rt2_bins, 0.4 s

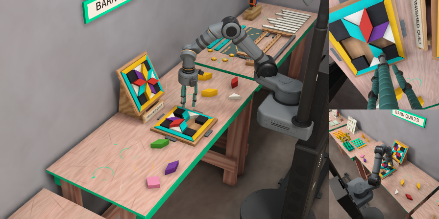R 539 161 84, 0 0 -100, 92 39 0, 53. Base. Camera -423 1917 1377, 44 -70 -55, -85 -53 0

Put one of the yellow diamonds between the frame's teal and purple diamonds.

0 147 56 130 128 127 125 141 128 128 128
